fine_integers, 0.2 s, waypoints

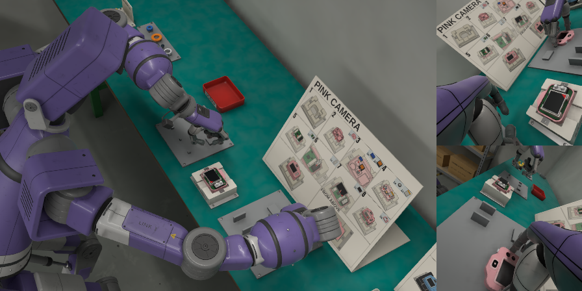R 570 -354 20, 0 0 -100, 8 100 0, 45, tips 15 6 125, 15 88 126, 6 43 73, -10 40 65. L 496 -31 84, 0 0 -100, -90 44 0, 9, tips 18 -30 106, 18 -65 108, 6 -43 74, -10 -40 66. Base. Camera -7 -1058 1437, 30 57 -76, 89 -46 0
56971,-35396,2034,1292,31344,19,4507,1525,579,12479,1519,8836,12565,624,4337,7275,-985,4046,6455,49650,-3076,8383,16567,-26679,40,943,1775,-2952,10604,1751,-6461,10786,636,-4328,7445,-996,-4044,6576,0,0,0

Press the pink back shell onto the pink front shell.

56971,-35398,1984,1287,31348,-3,3007,1526,2279,12379,1619,7036,12465,624,4337,6975,-985,4046,6155,49658,-3078,8378,16567,-26678,38,906,1772,-2935,10608,1742,-6465,10780,633,-4329,7455,-994,-4044,6586,1,-4,0
